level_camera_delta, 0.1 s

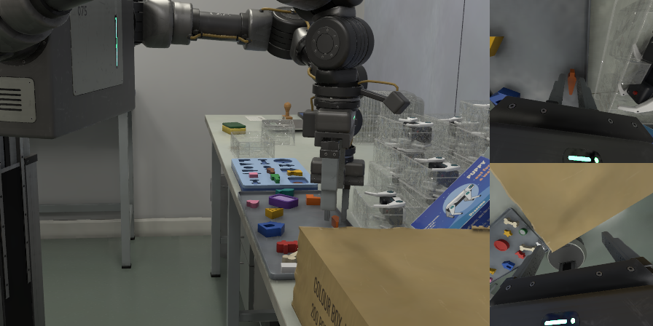R 130 248 926, 0 100 0, -22 0 -98, 110. L 202 424 1377, 0 100 0, 99 0 -17, 24. Camera 452, 0 22 98, 100 -2 0

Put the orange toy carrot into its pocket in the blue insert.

R500500500500500500500 L500500500500500500476
